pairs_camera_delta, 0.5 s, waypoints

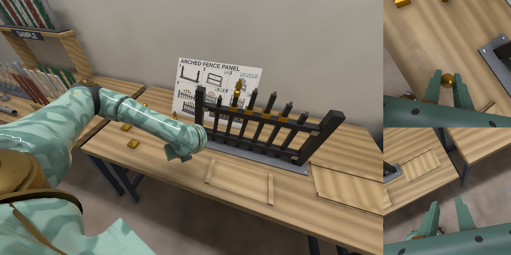R 548 188 31, 29 34 89, 82 40 -42, 28. L -50 95 577, -21 31 93, 91 -29 30, 21. Base. Head 35 44. Camera 551, 0 -72 -69

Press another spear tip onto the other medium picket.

R: position x=+0 y=+0 z=+0 | L: position x=+21 y=-11 z=-8 rotation rx=+0.0 ry=+1.7 rz=+1.8 grip=-21
